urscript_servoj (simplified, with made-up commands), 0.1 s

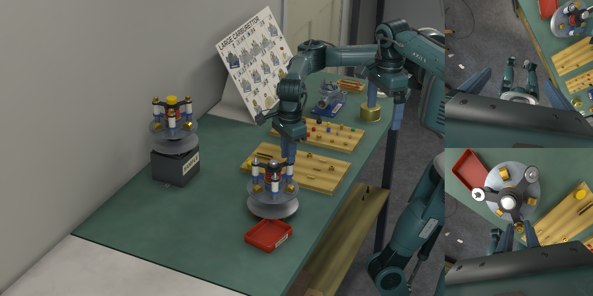R joints 85 32 -82 91 -94 96 -130, 493 -129 169, 0 0 -100, 16 -99 0, 23. L joints 133 32 -95 107 130 -97 76, 340 93 393, 0 0 -100, 0 -100 0, 110. Torso joints 434. Base. Camera 1136 1393 1198, -24 -82 -52, -96 29 -2
right: servoj([1.4849, 0.5548, -1.4250, 1.5951, -1.6399, 1.6726, -2.2747])
right: rq_move(202)
left: servoj([2.3158, 0.5610, -1.6538, 1.8669, 2.2665, -1.6870, 1.3218])
left: rq_move(0)
set_torso([0.434])
set_base([0.000, 0.000, 0.0000])

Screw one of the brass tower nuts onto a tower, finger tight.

right: servoj([1.4849, 0.5550, -1.4247, 1.5952, -1.6399, 1.6728, -2.2756])
right: rq_move(236)
set_base([0.000, 0.000, -0.0001])
